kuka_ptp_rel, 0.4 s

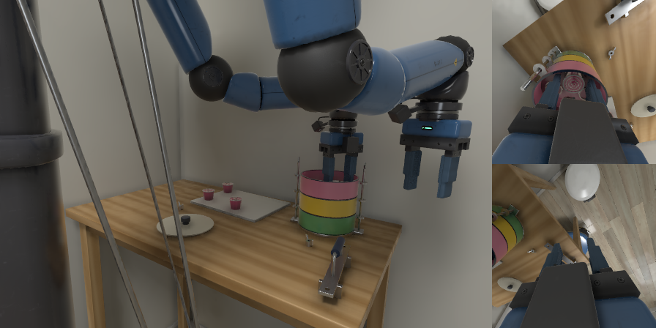R joints -6 12 92 0 -104 6, 509 -170 181, 0 0 -100, 0 -100 0, 50. L joints -20 20 75 0 -94 -83, 528 53 141, 0 0 -100, -97 23 0, 50. Torso joints 845. Base. Camera -47 -449 317, 51 84 -19, 86 -51 2

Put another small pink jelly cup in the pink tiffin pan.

L: PTP_REL {A1 2.88, A2 -7.95, A3 16.89, A4 0.02, A5 -8.87, A6 -3.11}
